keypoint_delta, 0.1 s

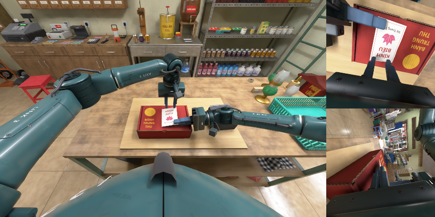R 60 407 306, -98 21 0, -21 -98 1, 0. L 36 388 396, 2 100 1, -100 2 -1, 28. Base. Head 0 46. Camera 515, 0 72 69, 100 0 0

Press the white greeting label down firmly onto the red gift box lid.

R500500500500500500500500500 L500502500500500500500500500 B500500500
